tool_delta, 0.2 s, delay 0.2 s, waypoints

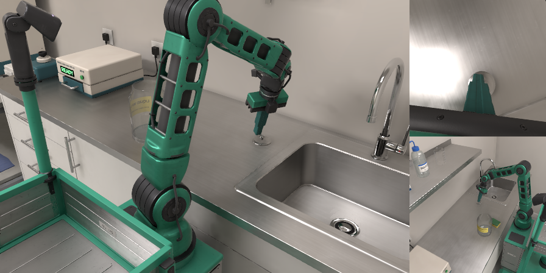R 187 647 1208, -11 95 29, 93 0 37, 0. Camera 859, 0 49 87, 100 0 0

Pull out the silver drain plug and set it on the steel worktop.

R499500502500500500500
